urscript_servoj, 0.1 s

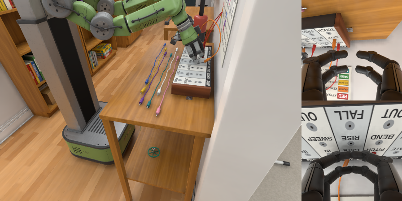R joints -23 23 20 64 140 93 84, 683 0 831, 52 0 -85, 0 100 0, 0, tips 18 -7 130, 18 5 130, -18 6 131, -18 -7 130. L joints 15 -34 75 65 41 -71 -98, 605 253 886, 75 -13 -64, 17 99 -1, 16, tips 18 16 131, 18 -16 131, -18 -16 130, -18 16 131. Torso joints 657. Base. Camera 689 -800 1183, -25 75 -61, 96 28 -4
servoj([-0.3963, 0.4006, 0.3482, 1.1245, 2.4493, 1.6238, 1.4711]) # right
rq_move(255) # right
set_thumb([0.018, -0.007, 0.130]) # right
set_index([0.018, 0.005, 0.130]) # right
set_middle([-0.018, 0.006, 0.131]) # right
set_ring([-0.018, -0.007, 0.130]) # right
servoj([0.2596, -0.5983, 1.3076, 1.1412, 0.7238, -1.2446, -1.7019]) # left
rq_move(222) # left
set_thumb([0.018, 0.016, 0.131]) # left
set_index([0.018, -0.016, 0.131]) # left
set_middle([-0.018, -0.016, 0.130]) # left
set_ring([-0.018, 0.016, 0.131]) # left
set_torso([0.657])
set_base([0.000, 0.000, 0.0000])

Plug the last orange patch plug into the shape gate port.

servoj([-0.3952, 0.4010, 0.3413, 1.1209, 2.4547, 1.6110, 1.4775]) # right
set_thumb([0.018, -0.006, 0.130]) # right
set_index([0.018, 0.003, 0.129]) # right
set_middle([-0.018, 0.004, 0.129]) # right
set_ring([-0.018, -0.004, 0.129]) # right
set_middle([-0.018, -0.016, 0.131]) # left
set_base([0.000, 0.000, -0.0001])
